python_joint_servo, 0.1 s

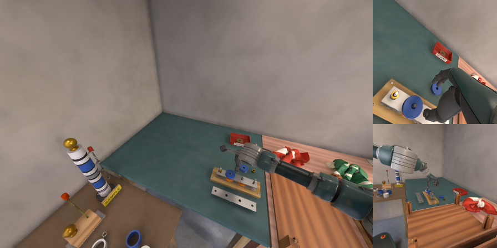R joints 62 62 -77 106 38 -71 77, 561 -284 890, -1 0 -100, 91 -42 -1, 62, tips 15 8 125, 24 85 126, 6 86 126, -10 41 62, -22 40 57. Torso joints 714. Base. Camera 141 -5 1453, 82 -1 -57, -2 -100 0
arm.servo_j([1.086, 1.086, -1.347, 1.857, 0.670, -1.239, 1.343])
arm.gripper.move(0.062)
arm.move_thumb(0.015, 0.008, 0.125)
arm.move_index(0.024, 0.085, 0.126)
arm.move_middle(0.006, 0.086, 0.126)
arm.move_ring(-0.010, 0.041, 0.062)
arm.move_little(-0.022, 0.040, 0.057)
torso.move(0.714)
base.move(0.000, 0.000, 0.000)

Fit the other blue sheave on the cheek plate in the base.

arm.servo_j([1.092, 1.101, -1.324, 1.714, 0.729, -1.136, 1.215])
arm.gripper.move(0.064)
arm.move_index(0.024, 0.086, 0.126)
arm.move_ring(-0.010, 0.041, 0.064)
arm.move_little(-0.021, 0.040, 0.058)
